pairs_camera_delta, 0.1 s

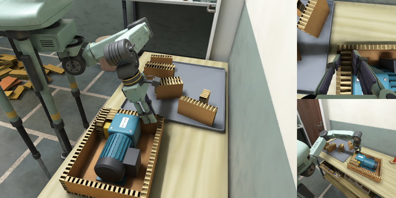R 6 55 701, 37 76 53, -21 62 -75, 33. Base. Camera 1490, 0 -78 -63

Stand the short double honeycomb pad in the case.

position x=+0 y=-2 z=-1 rotation rx=+0.0 ry=+0.0 rz=+0.1 grip=+10
